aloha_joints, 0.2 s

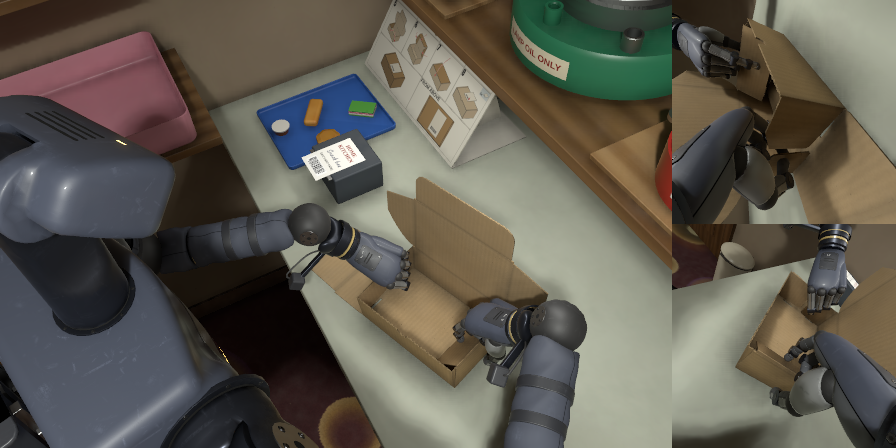R joints 30 31 -34 90 73 -83 -63, 486 -148 56, 1 -1 -100, -4 100 -1, 20, tips 15 33 125, 15 92 125, 6 43 72, -10 40 66, -21 39 60. L joints 13 25 -35 104 37 -50 -61, 509 74 29, 58 5 -81, -9 100 -1, 0, tips 15 -37 106, 19 -49 108, 7 -45 62, -10 -43 56, -22 -41 51. Torso joints 755. Base. Camera 42 -448 1064, 35 52 -78, 76 -65 -10
[0.221, 0.441, -0.619, 1.823, 0.645, -0.871, -1.061, 0.00, 0.015, -0.037, 0.106, 0.019, -0.049, 0.108, 0.007, -0.045, 0.062, -0.010, -0.043, 0.056, -0.022, -0.041, 0.051, 0.525, 0.543, -0.588, 1.569, 1.283, -1.441, -1.097, 0.21, 0.015, 0.033, 0.125, 0.015, 0.092, 0.125, 0.006, 0.043, 0.072, -0.010, 0.040, 0.066, -0.021, 0.039, 0.060, 0.755, 0.000, 0.000, 0.000]

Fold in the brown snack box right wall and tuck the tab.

[0.218, 0.439, -0.624, 1.803, 0.647, -0.865, -1.068, 0.00, 0.020, -0.056, 0.095, 0.023, -0.033, 0.095, 0.007, -0.045, 0.063, -0.010, -0.043, 0.056, -0.022, -0.041, 0.051, 0.519, 0.536, -0.579, 1.547, 1.303, -1.434, -1.119, 0.18, 0.015, 0.036, 0.125, 0.015, 0.092, 0.125, 0.006, 0.043, 0.074, -0.010, 0.040, 0.066, -0.021, 0.039, 0.059, 0.754, 0.000, 0.000, 0.000]
